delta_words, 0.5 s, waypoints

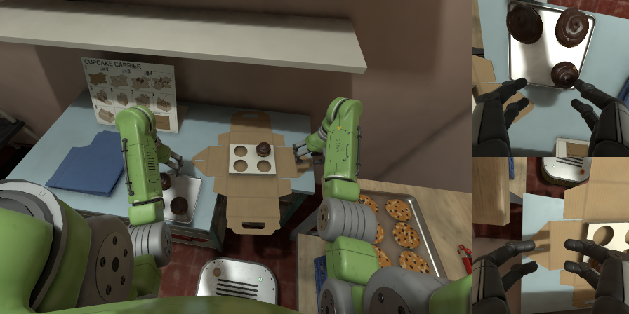R 275 653 411, -14 99 0, -99 -14 0, 40, tips 18 -28 130, 18 28 131, -18 28 130, -18 -28 130. L -257 634 354, 1 100 0, -100 1 2, 74, tips 18 45 146, 18 -45 147, -18 -45 146, -18 44 146. Base. Head 8 57. Camera 746, 0 84 54, 100 0 0

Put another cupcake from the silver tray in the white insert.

R right 0 open 1t500500500i500501500m500500500r500500500 L left 32 down 9 near 12 tipleft 1 close 1t500499500i500500500m500500500r500500500
